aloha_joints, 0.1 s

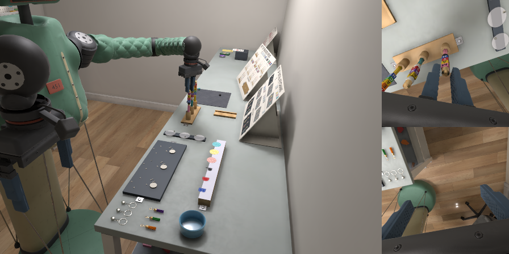R joints 19 109 -6 124 112 -91 30, 508 -539 1191, 0 0 -100, 0 -100 0, 110. L joints 58 73 -49 130 -91 103 19, 560 377 1035, 0 0 -100, -58 -82 0, 18. Torso joints 660. Base. Camera 834 -859 1526, -18 86 -48, 97 23 4
[1.005, 1.270, -0.851, 2.278, -1.583, 1.803, 0.334, 0.17, 0.328, 1.895, -0.112, 2.160, 1.952, -1.582, 0.521, 1.00, 0.660, 0.000, 0.000, 0.000]

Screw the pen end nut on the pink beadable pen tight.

[0.997, 1.268, -0.843, 2.279, -1.584, 1.807, 0.817, 0.17, 0.328, 1.895, -0.113, 2.160, 1.952, -1.582, 0.521, 1.00, 0.660, 0.000, 0.000, 0.000]
